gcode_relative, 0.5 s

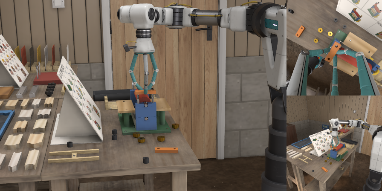R 513 -151 167, 1 5 -100, -2 -100 -5, 20, tips 0 -22 199, 9 10 197, -9 10 197. Base. Camera 754 1628 588, -13 -96 -24, -99 14 -2

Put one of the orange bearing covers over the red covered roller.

G91 G1 X-0.3 Y-0.7 Z-12.0 A0.0 B0.0 C0.0 S4.9
